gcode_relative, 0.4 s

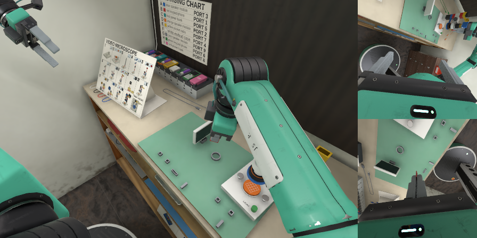R 479 -364 257, 9 18 -98, -95 -27 -14, 1. L 405 145 406, 13 -64 -76, -17 -77 62, 110. Camera 132 -470 651, 62 40 -68, 52 -85 -3

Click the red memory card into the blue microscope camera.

T1 G91 G1 X11.6 Y-49.7 Z36.2 A3.9 B6.8 C-32.1 S0.0
